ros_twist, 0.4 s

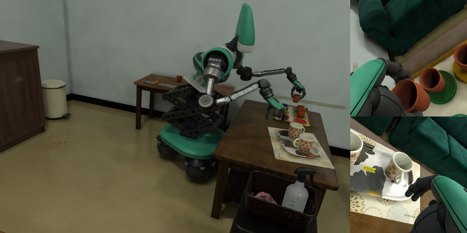R 549 -299 630, 0 0 -100, 99 -10 0, 67, tips 15 5 125, 24 88 125, 7 88 125, -10 40 66, -21 39 59. L 680 429 595, 0 1 -100, -100 -7 0, 49, tips 15 -16 124, 24 -79 125, 6 -79 125, -10 -42 57, -22 -41 52. Base. Camera 535 -1846 1183, -33 86 -38, 92 39 8

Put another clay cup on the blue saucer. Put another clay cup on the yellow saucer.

right_twist: {linear: {x: 0.000, y: 0.000, z: 0.000}, angular: {x: 0.00, y: 0.00, z: 0.00}}
right_gripper: {position: 0.067}
right_thumb: {thumb_x: 0.000, thumb_y: 0.000, thumb_z: 0.000}
right_index: {index_x: 0.000, index_y: 0.000, index_z: 0.000}
right_middle: {middle_x: 0.000, middle_y: 0.000, middle_z: 0.000}
right_ring: {ring_x: 0.000, ring_y: 0.000, ring_z: 0.000}
right_little: {little_x: 0.000, little_y: 0.000, little_z: 0.000}
left_twist: {linear: {x: 0.073, y: 0.164, z: -0.008}, angular: {x: 0.00, y: -0.01, z: 0.02}}
left_gripper: {position: 0.034}
left_thumb: {thumb_x: 0.000, thumb_y: 0.000, thumb_z: 0.000}
left_index: {index_x: 0.000, index_y: 0.000, index_z: 0.000}
left_middle: {middle_x: 0.000, middle_y: 0.000, middle_z: 0.000}
left_ring: {ring_x: 0.000, ring_y: 0.000, ring_z: 0.000}
left_little: {little_x: 0.000, little_y: 0.000, little_z: 0.000}
cmd_vel: {linear: {x: 0.000, y: 0.000}, angular: {z: 0.000}}
